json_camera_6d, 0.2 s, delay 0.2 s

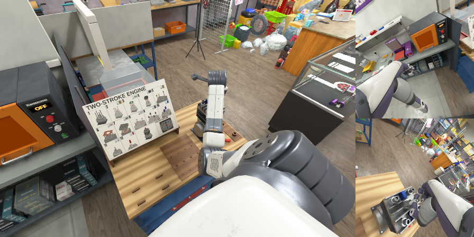R 187 -98 848, 0 68 73, 42 -66 62, 0, tips 17 37 106, 19 58 108, 7 43 65, -10 41 57, -21 41 52. L -575 326 120, 12 58 80, 70 52 -49, 96, tips 15 12 123, 21 -106 124, 4 -106 125, -13 -107 122, -28 -104 102. Base. Head -44 47. Camera 825, 0 -68 -73
{"right": {"position": [0.187, -0.098, 0.848], "rotation": [-0.905, -0.313, 0.286, 0.424, -0.662, 0.618], "gripper": 0.000, "thumb": [0.017, 0.037, 0.106], "index": [0.019, 0.058, 0.108], "middle": [0.007, 0.043, 0.065], "ring": [-0.010, 0.041, 0.057], "little": [-0.021, 0.041, 0.052]}, "left": {"position": [-0.575, 0.326, 0.120], "rotation": [0.704, -0.621, 0.345, 0.700, 0.522, -0.487], "gripper": 0.096, "thumb": [0.015, 0.012, 0.123], "index": [0.021, -0.106, 0.124], "middle": [0.004, -0.106, 0.125], "ring": [-0.013, -0.107, 0.122], "little": [-0.028, -0.104, 0.102]}, "base": [0.000, 0.000, 0.000], "head": [-0.770, 0.819]}

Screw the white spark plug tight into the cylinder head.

{"right": {"position": [0.186, -0.097, 0.847], "rotation": [-0.226, -0.709, 0.668, 0.974, -0.162, 0.157], "gripper": 0.000, "thumb": [0.023, 0.067, 0.081], "index": [0.026, 0.028, 0.081], "middle": [0.007, 0.044, 0.063], "ring": [-0.010, 0.043, 0.056], "little": [-0.021, 0.041, 0.052]}, "left": {"position": [-0.574, 0.326, 0.120], "rotation": [0.704, -0.621, 0.345, 0.700, 0.523, -0.487], "gripper": 0.096, "thumb": [0.015, 0.012, 0.123], "index": [0.021, -0.106, 0.124], "middle": [0.004, -0.106, 0.125], "ring": [-0.013, -0.107, 0.122], "little": [-0.028, -0.104, 0.102]}, "base": [0.000, 0.000, 0.000], "head": [-0.769, 0.819]}
